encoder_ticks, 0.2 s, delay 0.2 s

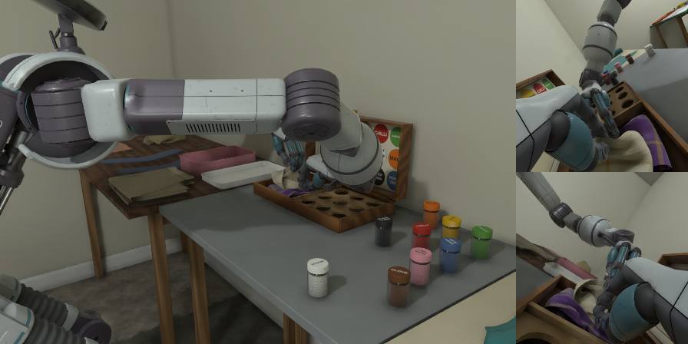R joints -55 138 52 77 23 53 56, 796 -122 44, 7 66 -75, 8 74 66, 0, tips 22 57 150, 31 68 153, 6 68 153. L joints 106 32 -79 79 123 -54 -61, 805 -42 91, 0 -33 -95, 2 95 -33, 0, tips 22 -53 151, 28 -71 154, 6 -66 152. Torso joints 375. Base. Camera -131 -1148 497, 56 78 -28, 81 -59 -4
1417,3614,2641,2927,2315,2657,2686,0,22,57,150,31,68,153,6,68,153,3253,2407,1152,2945,3442,1434,1355,0,22,-53,151,28,-71,154,6,-66,152,375,0,0,2048

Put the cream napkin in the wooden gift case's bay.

1417,3613,2641,2927,2315,2656,2686,0,24,75,141,30,52,146,7,61,150,3174,2417,1233,2947,3510,1465,1277,0,25,-74,141,29,-53,147,6,-62,150,375,0,0,2048
